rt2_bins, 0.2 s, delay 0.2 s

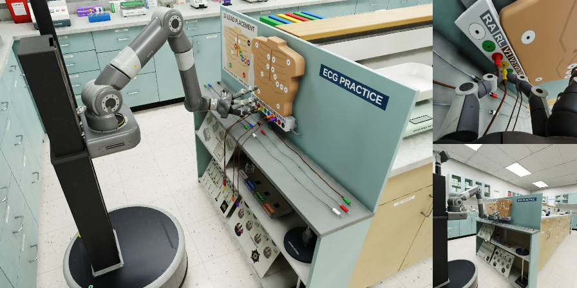R 714 2 862, 89 -44 -13, -12 -49 86, 5, tips 0 -15 175, 30 127 154, 0 13 178, -30 127 155. Base. Camera 4 -1159 1580, 33 76 -56, 91 -42 -2

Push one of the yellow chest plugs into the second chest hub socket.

0 129 128 128 117 129 128 255 128 128 128 128 128 128 128 128 128 128 128 128 128 128 128
